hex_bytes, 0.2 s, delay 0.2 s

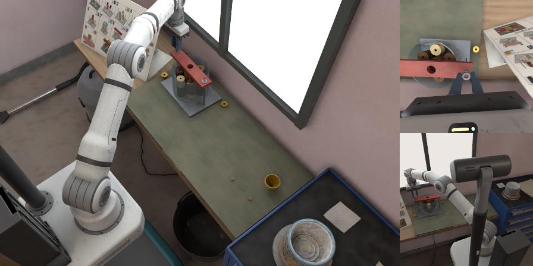R -90 1071 1123, -1 100 0, -68 0 73, 20. Base. Camera 1285, 0 84 55, 100 0 0

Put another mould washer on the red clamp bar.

7FD800878800800800D73800800800
